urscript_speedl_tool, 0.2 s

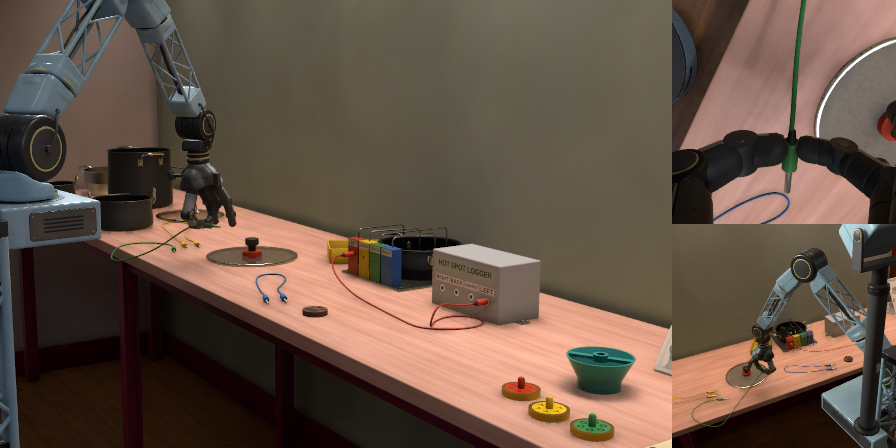R -356 444 2539, 4 100 7, 48 -8 88, 6, tips 0 -9 157, 30 97 176, 0 20 159, -30 94 176. Camera 559, 0 17 99, 100 0 0

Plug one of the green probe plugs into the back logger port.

speedl(in_tool([-0.219, -0.092, -0.009, 0.01, 0.01, -0.31]), a=5)
rq_move(255)
set_thumb([0.000, 0.000, 0.000])
set_index([0.000, 0.000, 0.000])
set_middle([0.000, 0.000, 0.000])
set_ring([0.000, 0.000, 0.000])
